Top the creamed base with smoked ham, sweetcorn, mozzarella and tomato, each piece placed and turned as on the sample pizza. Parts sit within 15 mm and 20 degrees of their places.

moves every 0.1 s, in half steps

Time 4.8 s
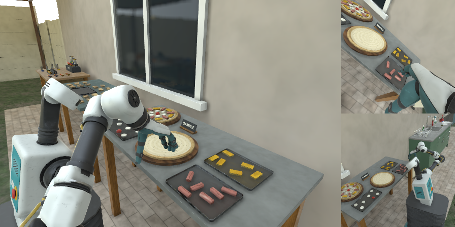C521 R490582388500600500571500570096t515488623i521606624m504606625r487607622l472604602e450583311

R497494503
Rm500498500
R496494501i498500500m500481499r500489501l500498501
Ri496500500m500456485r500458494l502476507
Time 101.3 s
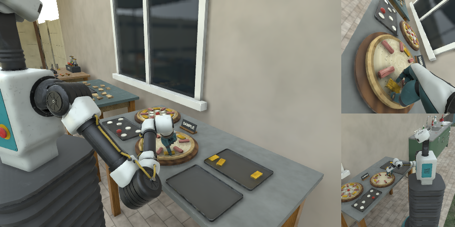C521 R501630472525597504484500599020t515522625i515571626m507544570r490541562l478540556e481600370

R518452502500514502500t500498500i500503500m500499503r500499503l500499503
R534458502501528506500m499500503r500499503
R545472500500536508500m499501503r500500502
R550480497500540510500r500500502l501500501
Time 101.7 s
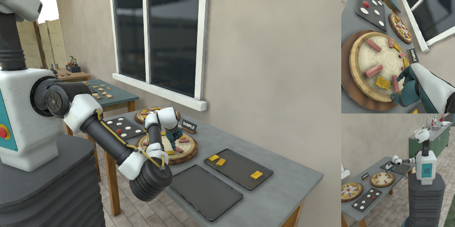C521 R508623471521598500503500600022t515521625i515572626m506544573r490540565l478539558e488591370

R550488495500540510500m500500501
R550490495502540509500
R550494495502540509500
R551494493502542509500
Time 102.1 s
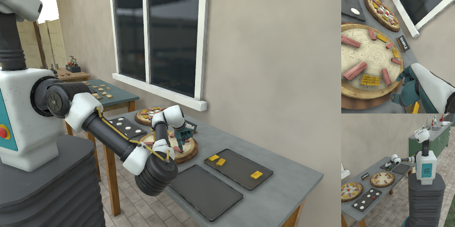C521 R518622470513599496530500595022t515521625i515572626m506543574r490540566l479539559e492587370

R551494491502542509500
R549496491504540507500
R550498489504540507500
R550498489504540507500
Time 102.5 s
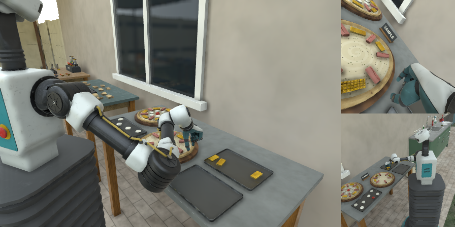C521 R527622468507600496553500585022t515521625i515572626m506543574r490540566l479539559e494584371

R550496487504540507500
R550496487507540506500
R551496485507540506500
R549498485507540506500
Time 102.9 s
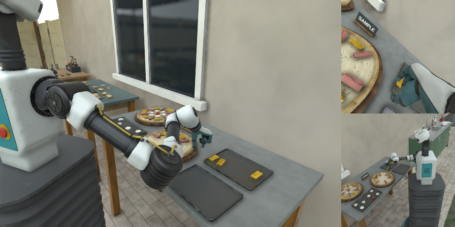C521 R537622465501600499574500567022t515521625i515572626m506543574r490540566l479539559e496582371

R549496485507540506500
R549498483509540504500
R549496483509540504500
R548498478507542504500
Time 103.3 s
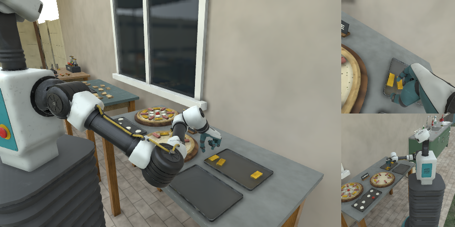C521 R549622461497600506591500542022t515521625i515572626m506543574r490540566l479539559e496581372

R548496480508542502500
R548498478510540502500
R548498478510540502500
R549496476510540500500
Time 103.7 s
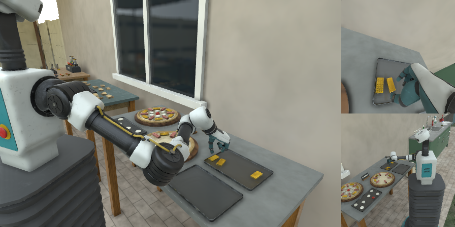C521 R559622457498599513599500514022t515521625i515572626m506543574r490540566l479539559e497582375

R546496478508540500500
R547496476508540500500
R547498476509540498500
R547498474509540498500
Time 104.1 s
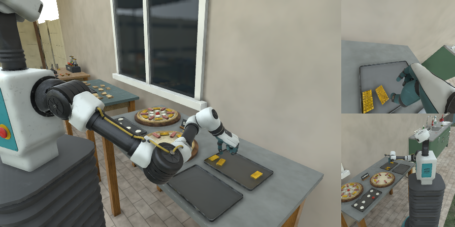C521 R569622452503598519599500487022t515521625i515572626m506543574r490540566l479539559e496584379

R545500473509540498500
R546496472511542496500
R546500472509542496500
R546502472509540496500
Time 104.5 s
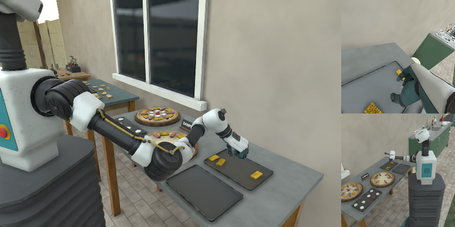C521 R577622448509597524593500463022t515521625i515572626m506543574r490540566l479539559e496587384

R546506472508540494500
R544508471508540494500
R544512471508540494500
R544512469508540494500
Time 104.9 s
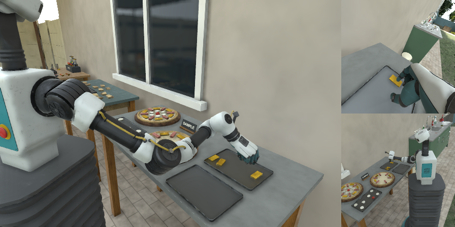C521 R589625441520595525577500436022t515521625i515572626m506543574r490540566l479539559e495589393

R539514472506536493500
R534512475506532493500
R525512481503524495500
R518508486503518495500
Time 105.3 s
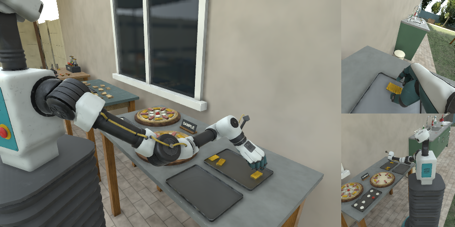C521 R596628437529593523563500422022t515521625i515572626m506543574r490540566l479539559e495588402

R509504490501512496500
R504500493
hold
R496496499500502500500
